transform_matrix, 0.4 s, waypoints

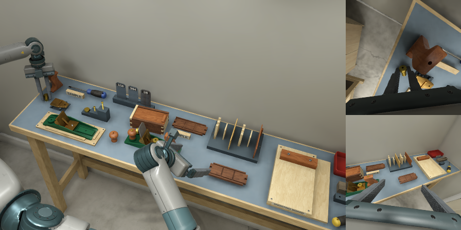R 565 -413 237, 73 -15 -67, -21 -98 0, 128. L 588 448 16, -17 -20 -96, 77 -64 0, 25. Base. Camera -80 -747 1200, 58 38 -72, 59 -81 4
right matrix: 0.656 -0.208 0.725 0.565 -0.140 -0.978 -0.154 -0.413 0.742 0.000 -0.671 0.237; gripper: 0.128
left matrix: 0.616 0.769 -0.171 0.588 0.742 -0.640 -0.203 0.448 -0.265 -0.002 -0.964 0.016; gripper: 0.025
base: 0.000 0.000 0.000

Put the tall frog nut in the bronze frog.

right matrix: 0.657 -0.208 0.725 0.564 -0.140 -0.978 -0.154 -0.414 0.741 -0.001 -0.672 0.237
left matrix: 0.759 0.650 -0.032 0.581 0.628 -0.745 -0.223 0.446 -0.169 0.149 -0.974 0.052; gripper: 0.001
